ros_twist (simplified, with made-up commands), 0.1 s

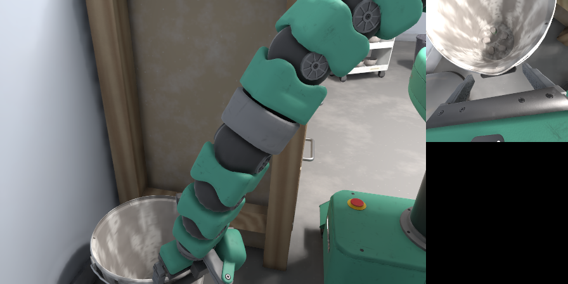R 560 294 273, 28 -24 -93, -65 -76 0, 106. Camera 381 741 827, 23 -85 -48, -97 -25 0

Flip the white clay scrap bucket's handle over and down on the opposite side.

twist: {linear: {x: -0.036, y: 0.030, z: 0.116}, angular: {x: 0.00, y: 0.00, z: 0.00}}
gripper: {position: 0.106}
